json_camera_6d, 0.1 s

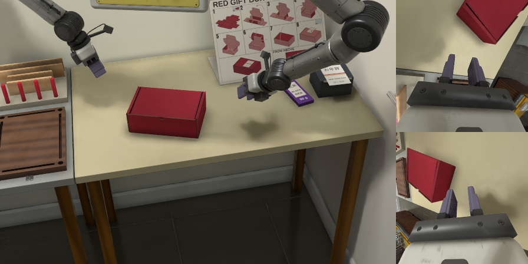R 152 -125 1846, -55 26 79, 83 9 55, 26. L -326 -203 1886, 44 73 52, 29 43 -85, 30. Base. Camera 1216, -3 -77 -64
{"right": {"position": [0.152, -0.125, 1.846], "rotation": [-0.070, -0.961, 0.269, 0.833, 0.092, 0.545], "gripper": 0.026}, "left": {"position": [-0.326, -0.203, 1.886], "rotation": [0.849, -0.528, 0.020, 0.289, 0.432, -0.855], "gripper": 0.030}, "base": [0.000, 0.000, 0.000]}

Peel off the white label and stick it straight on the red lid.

{"right": {"position": [0.202, -0.129, 1.852], "rotation": [0.180, -0.953, 0.244, 0.817, 0.283, 0.503], "gripper": 0.026}, "left": {"position": [-0.326, -0.203, 1.886], "rotation": [0.849, -0.528, 0.020, 0.289, 0.432, -0.854], "gripper": 0.030}, "base": [0.000, 0.000, 0.000]}
